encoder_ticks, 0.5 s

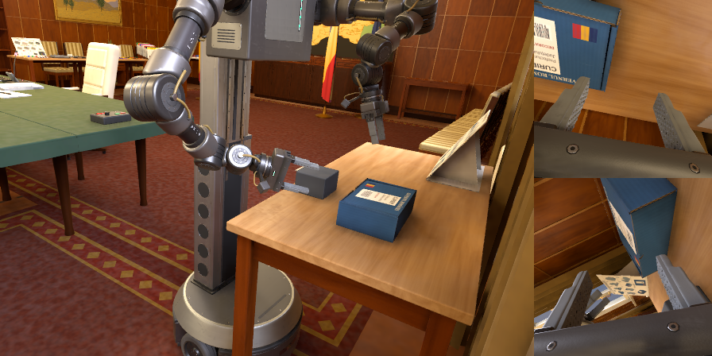R joints 20 48 -104 105 51 0 -46, 365 -163 123, 74 64 -23, -28 -2 -96, 70. L joints 91 10 -122 122 -70 -34 25, 442 130 210, 34 2 -94, -8 100 0, 70. Torso joints 900. Base. Camera 822 -1018 469, -54 77 -35, 80 60 7
2278,2593,864,3248,2634,2044,1520,70,3084,2165,654,3431,1254,1663,2336,70,900,0,0,2048

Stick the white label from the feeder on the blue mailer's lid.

2277,2591,865,3243,2634,2046,1522,70,3082,2164,654,3427,1254,1665,2334,70,900,0,0,2048
